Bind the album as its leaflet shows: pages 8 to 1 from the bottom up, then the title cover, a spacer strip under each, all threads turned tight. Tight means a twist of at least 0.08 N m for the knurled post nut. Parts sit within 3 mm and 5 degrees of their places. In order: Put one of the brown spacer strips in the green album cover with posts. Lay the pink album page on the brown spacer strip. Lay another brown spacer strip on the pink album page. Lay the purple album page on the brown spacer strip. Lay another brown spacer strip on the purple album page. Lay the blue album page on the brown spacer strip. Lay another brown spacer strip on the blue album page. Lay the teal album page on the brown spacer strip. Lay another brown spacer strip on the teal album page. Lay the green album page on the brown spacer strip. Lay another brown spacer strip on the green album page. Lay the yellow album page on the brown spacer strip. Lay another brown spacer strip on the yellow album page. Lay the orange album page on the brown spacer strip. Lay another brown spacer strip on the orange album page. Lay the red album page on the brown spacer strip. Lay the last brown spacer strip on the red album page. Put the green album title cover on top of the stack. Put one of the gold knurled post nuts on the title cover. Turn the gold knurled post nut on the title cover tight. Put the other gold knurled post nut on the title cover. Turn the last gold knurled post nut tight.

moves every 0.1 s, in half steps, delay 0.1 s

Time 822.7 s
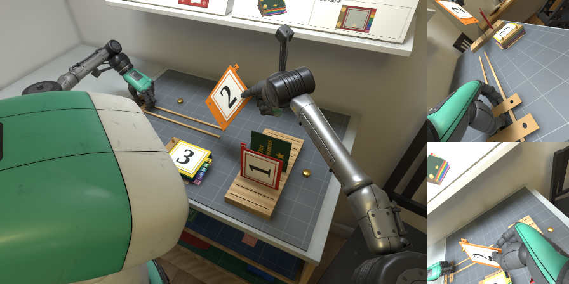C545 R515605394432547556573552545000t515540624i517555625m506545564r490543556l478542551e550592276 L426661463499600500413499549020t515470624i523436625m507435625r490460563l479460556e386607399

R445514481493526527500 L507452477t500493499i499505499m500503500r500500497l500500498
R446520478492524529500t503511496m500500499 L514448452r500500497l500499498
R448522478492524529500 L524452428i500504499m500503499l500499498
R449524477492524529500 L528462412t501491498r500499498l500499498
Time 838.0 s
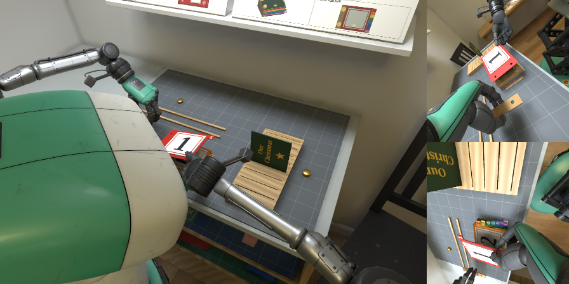C545 R477640375457516589511599487000t516539624i517554625m507545563r490543556l478542551e551612277 L439645424499600500412500548020t514471624i524437625m507436625r490457556l478458551e365584378

Lt501493499r500500501
Ll501501501
R500498500 Lm499503499l501501501
Lt501494498i499503499r500501501
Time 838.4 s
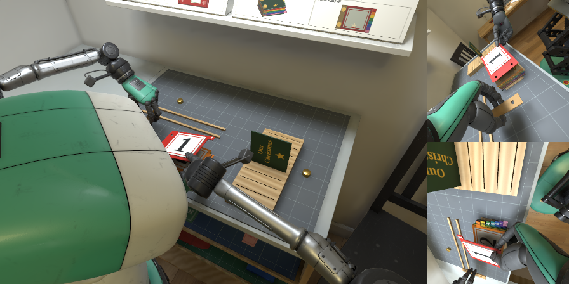C545 R477641375457516589511599487000t516539624i517554625m507545563r490543556l478542551e551612277 L439645424499600500412500548020t515472625i524437625m507436625r490457557l478458552e365584378

Lt500495498i499502499m500502499r500501502l500500501
Lt500496499m500501500r500501502l500501502
R498504499 Lt500495499m500502499r500501503l500501503
R496514498504500500500 Lt501490498i500505499m500504499r500500501l501501501
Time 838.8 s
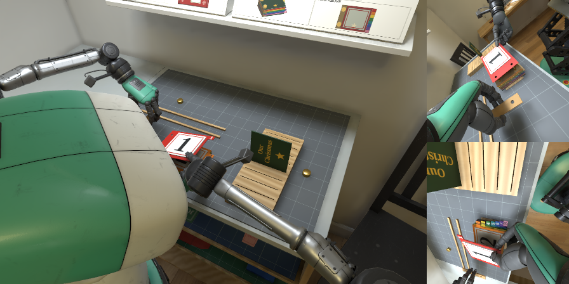C545 R477640375457516589511599487000t516539624i517554625m507545563r490543556l478542551e551612277 L439645424499600500412500548021t514472624i523436625m506436625r490458559l478459553e365584378

R496520498506502500500 Lt501486497i499506499m500506498r500499499l501499499
R498516499 Lm500506498r500499497
R498512499502500501500 Lt501488497l500499498
R500512500t503511496 Lt501491497i500505498m500505498r500499497l500499498
